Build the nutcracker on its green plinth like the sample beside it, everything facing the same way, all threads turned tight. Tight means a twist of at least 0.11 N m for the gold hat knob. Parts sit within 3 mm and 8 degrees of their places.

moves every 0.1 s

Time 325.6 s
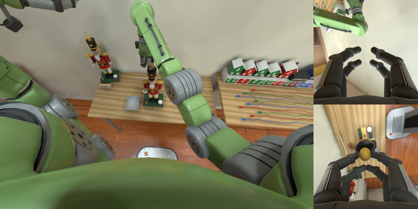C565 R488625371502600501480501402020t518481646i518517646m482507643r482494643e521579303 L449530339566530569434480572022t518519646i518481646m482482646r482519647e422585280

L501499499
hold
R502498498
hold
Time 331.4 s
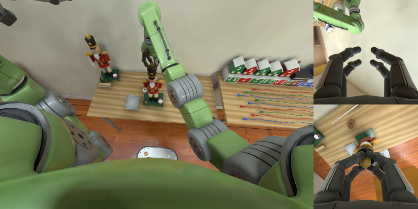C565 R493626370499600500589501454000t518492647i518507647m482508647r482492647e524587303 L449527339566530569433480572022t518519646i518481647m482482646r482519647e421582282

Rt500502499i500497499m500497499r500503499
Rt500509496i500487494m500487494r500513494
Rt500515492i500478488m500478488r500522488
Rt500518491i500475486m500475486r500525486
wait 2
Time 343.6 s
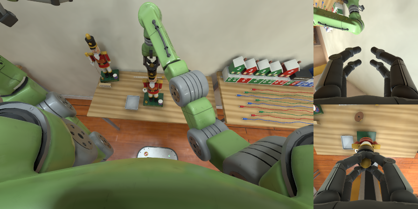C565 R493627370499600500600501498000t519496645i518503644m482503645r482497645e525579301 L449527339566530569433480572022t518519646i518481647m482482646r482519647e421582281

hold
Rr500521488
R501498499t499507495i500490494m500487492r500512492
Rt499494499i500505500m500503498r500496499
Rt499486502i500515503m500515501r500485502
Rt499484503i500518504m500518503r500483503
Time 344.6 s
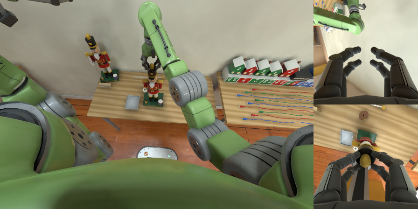C565 R493627370499600499595501530025t518480647i518521647m482520647r482479647e525581302 L449527339566530569433480572022t518519646i518481647m482482646r482519647e421582282

R501500499500442500500
R501499499500442500500r500501500
R501499498500442500500e499504503
R501499498500442501500e499501502
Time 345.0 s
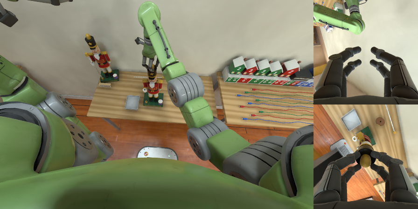C565 R493627370500600499541501591024t518480646i518520647m482520647r482480647e524584303 L449527339566530569433480572022t518519646i518481647m482482646r482519647e421582281

R501499498500443501500e499499501
R501499499500442500500e499499501
R501499499500442500500e499499501
R501499499500442500500e499499501
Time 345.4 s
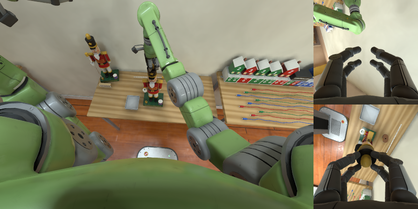C565 R493627370501600499460501592023t518480646i518520647m482520647r482480647e524584303 L449527339566530569433480572022t518519646i518481647m482482646r482519647e421582281

R501499498500442500500e499500500
R501500498500442500500e499501500
R501499498500443500500e500501500
R501499499500442500500e500499500
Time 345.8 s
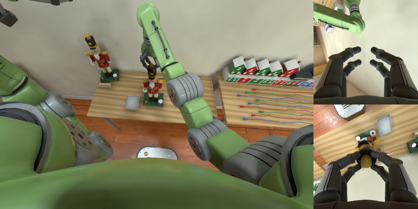C565 R493627370501600500405501532023t518480646i518520647m482520647r482480647e524584303 L449527339566530569433480572022t518519646i518481647m482482646r482519647e421582281

R501499499500442500500
R501500498500442500500e500502501
R501500498500442500500e501502500
R502499498500442500500e501500501
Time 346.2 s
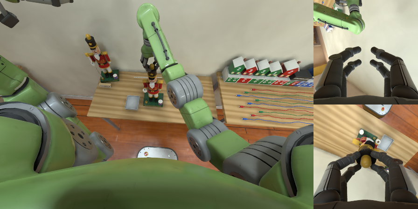C565 R493627370501600501413501451023t518480646i518520647m482520647r482480647e524586302 L449528339566530569433480572022t518519646i518481647m482482646r482519647e421583281

R502499498500442500500e501501501
R501499498500442500500e501501501
R501500499500442500500e500502502
R501499499500442500500e501501502
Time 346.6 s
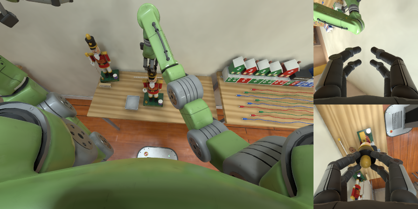C565 R493627370501600501478501402023t518480646i518520647m482520647r482480647e524586302 L449527339566530569433480572022t518519646i518481647m482482646r482519647e421583281

R501499499500442500500t500502500i500497500m500497500r500503500e501500501
R501499498500442500500t500505500i500494500m500495500r500505500e501500501
R501499498500442500500m500495500r500505500
R502499498500443501500t500505500i500494500m500495500r500505500
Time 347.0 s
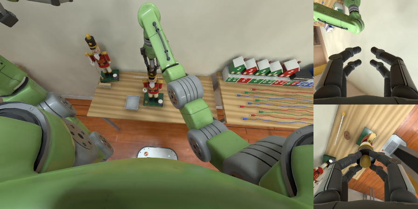C565 R493627370500600501558501418015t518484646i518515647m482516647r482484647e524586302 L449527339566530569433480572022t518519646i518481647m482482646r482519647e421583281

R501499499500446501500t500505500i500494500m500495500r500505500
R501500499500465500500t500505500i500494500m500495500r500505500
R501499499500486500500t500505500i500494500m500495500r500505500
Rt500505500i500494500m500495500r500505500
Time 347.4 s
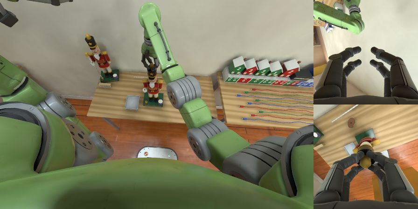C565 R493627370499600500591501458002t518490646i518509647m482510647r482490647e524589303 L449527339566530569433480572022t518519646i518481647m482482646r482519647e421583281

Rt500505500m500494500r500506500
Rt500503500i500498499m500498499r500502499
R501499498501504500500t500505497i500489495m500490495r500510495
R501500498501523500500t500511493i500480489m500482490r500519490
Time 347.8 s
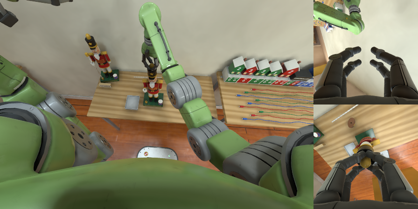C565 R493627370499600500590501456000t519493647i518507647m482507646r482492647e524589303 L449527339566530569433480572022t518519646i518481647m482482646r482519647e421583281

R501499498500544500500t500515491i500475485m500477487r500524486
R501499498500556500500t500515492i500476486r500523487
R501498498500558500500
R501498498500558500500
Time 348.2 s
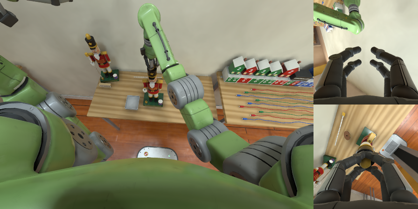C565 R493627370500600501539501408000t519495645i518502645m482503644r482497645e524585301 L449527339566530569433480572022t518519646i518481647m482482646r482519647e421583281

R501498499500558500500e500491500
R501498499501558500500i500480488
R501498499501558500500e500495501
R502498498500558500500e499497502
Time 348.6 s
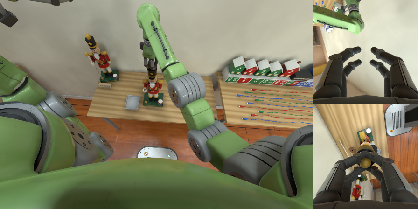C565 R493627370501600501457502410000t519495645i518501645m482503644r482497645e524582301 L449527339566530569433480572022t518519646i518481647m482482646r482519647e421582281

R501498498500558501500e499499503
R501499499500558500500e499499503
R502499499500558500500e499499503
R502498498500558500500e499499503
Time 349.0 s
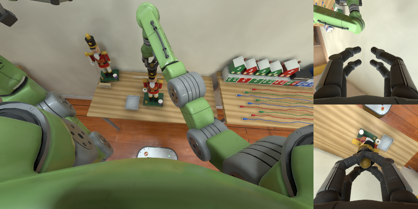C565 R493627370501600500404501471000t519495645i518501645m482503644r482497645e524581301 L449527339566530569433480572022t518519646i518481647m482482646r482519647e421582281

R502498498500558500500e500498502
R501499499500558500500e499498503
R501499499500558500500e500498503
R501499498500558500500e500499502
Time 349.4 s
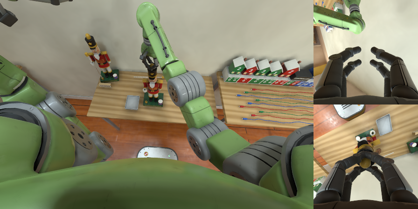C565 R493627370501600499414502551000t519495645i518501645m482503644r482497645e524581302 L449527339566530569433480572022t518519646i518481647m482482646r482519647e421582281

R501499498500558500500e500499501
R501499498500558500500e501499501
R502499498501555500500e501501501
R502499498501535500500
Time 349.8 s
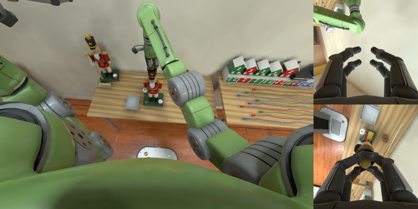C565 R493627370501600499478501598000t519495645i518501645m482503644r482497645e524581302 L449527339566530569433480572022t518519646i518481647m482482646r482519647e421582281

R501498498500514500500
hold
R501499499t499512494i500483491m500484492r500516491
Rr500517491
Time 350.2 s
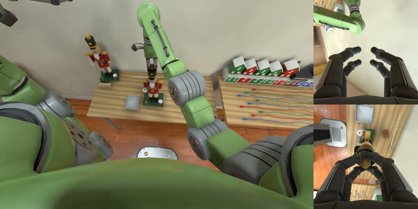C565 R493627370501600498491502600000t519495645i518501645m482503644r482497645e524580302 L449527339566530569433480572022t518519646i518481647m482482646r482519647e421582281

Rt499509496i500486493m500488494r500513494
R501499498500504500500m500487493r500514493
R501499498500523500500r500513493e500501500
R502499498500544500500r500514493e501501500
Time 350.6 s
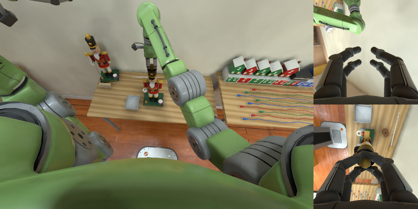C565 R493627370500600498504502600000t519495646i518501645m482503644r482497645e524580302 L449527339566530569433480572022t518519646i518481647m482482646r482519647e421582281

R502499498500555500500t500511495i500486492m500486493r500515492e501501499
R501499499501558500500t500513493i500483490m500484491r500517490e501501499
R501499499501558500500t499514493i500481489m500482490r500519489e500502499
R501499498500558500500t499516492i500480488m500480489r500521488e500500499
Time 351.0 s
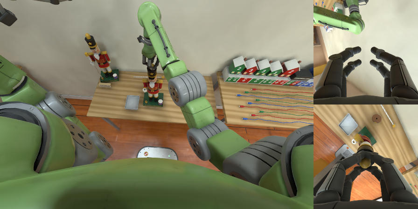C565 R493627370499600499575501566000t519494646i518501645m482503644r482497645e525580302 L449527339566530569433480572022t518519646i518481647m482482646r482519647e421582281

R501499498500558500500e500499500
R501499498500554500500e500499500
R501499498500535500500
R501499498500514500500
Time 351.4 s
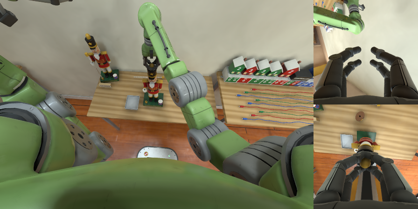C565 R493627370499600500600501501000t519494646i518501645m482503645r482497645e525580301 L449527339566530569433480572022t518519646i518481647m482482646r482519647e421582281

hold
hold
Rt499513493i500483491m500483491r500517491
R501498499t499506496i500493495m500492495r500508495
Rt499491499i500511500m500509500r500491500
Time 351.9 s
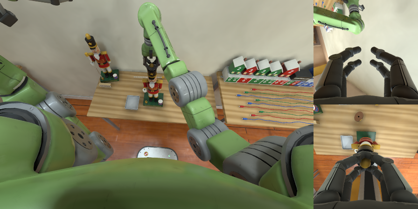C565 R493627370499600499600501499000t519495645i518501644m482503644r482497645e525580301 L449527339566530569433480572022t518519646i518481647m482482646r482519647e421582281

Rt499482501i500523502m500521502r500479502
Rt500479502i500526503m500524503r500476503
R501499498500496500500i500520502r500481502
R501500498500478500500t500495500i500508500m500507500r500492500
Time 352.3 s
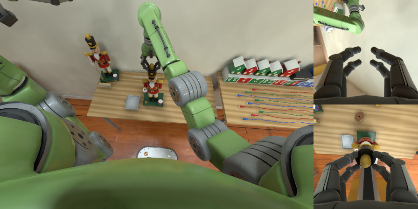C565 R493627370499600499600501505036t519474647i518526647m482526647r482474647e525580301 L449527339566530569433480572022t518519646i518481647m482482646r482519647e421582282

R501500499500458501500i500501500m500501500r500499500
R502501499500447501500t500501500
R502500499500445500500
R501500498500445500500
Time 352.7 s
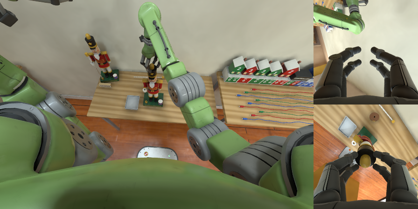C565 R493627370499600499570501571035t519474647i518526647m482526647r482474647e524583302 L449527339566530569433480572022t518519646i518481647m482482646r482519647e421582281

R501498498500445500500
R501498498500445501500e499502503
R501499498500445501500e499499502
R501499499500445500500e499498501
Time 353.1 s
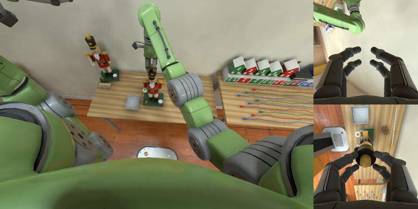C565 R493627370500600498508502600035t519475647i518526647m482526647r482474647e524585303 L449527339566530569433480572022t518519646i518481647m482482646r482519647e421583281

R501500499501444500500e499499501
R501499499500445500500e499499501
R501500498500445500500e499500502
R502499501500445500500e499499502
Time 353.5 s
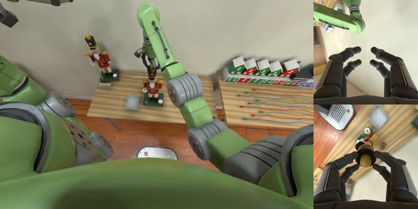C565 R493627370501600499427501568035t519475647i518526647m482526647r482474647e524584303 L449527339566530569433480572022t518519646i518481647m482482646r482519647e421583281

R503499503500445500500e500498504
R502499505500445500500
R499500506500445500500
R496499505500444500500i500498499e496502508
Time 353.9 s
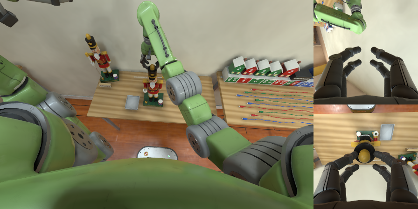C565 R493627373501600500400501496036t519474647i518527647m482526647r482474647e523585305 L449527339566530569433480572022t518519646i518481647m482482646r482519647e421583281

R495500504500448500500
R497500501500467500500
R499499499501487500500i500498500
hold
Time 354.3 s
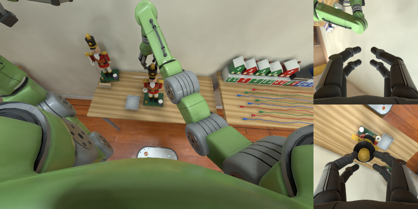C565 R491627374501600501410502457035t519474647i518526647m482526647r482474647e522586306 L449527339566530569433481572022t518519646i518481647m482482646r482519647e422583281

Ri500497500
hold
hold
hold
R503499500
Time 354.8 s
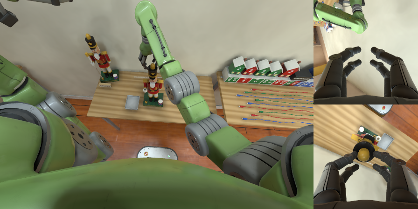C565 R491627374501600501410502457035t519474647i518526647m482526647r482474647e522586306 L449527339566530569433480572022t518519646i518481647m482482646r482519647e421583281

R504498500t500503500i500499500m500497500r500504500
R504498500t500509500m500491500r500506500
Rt500505500m500495500r500506500
Rt500499500i500499500m500494500r500506500
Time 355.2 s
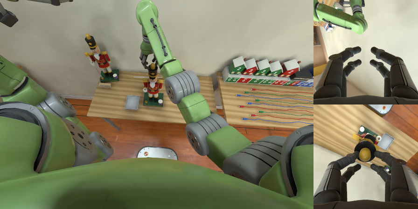C565 R492627375501600501409502458032t519479647i518528647m482520647r482480647e522586307 L449527339566530569433480572022t518519646i518481647m482482646r482519647e421583281

Ri500498499m500495500r500506500
Rt500506498i500493498m500495498r500505498
Rt500511497i500488496m500491496r500508496
Rt500512496i500484495m500489495r500510495
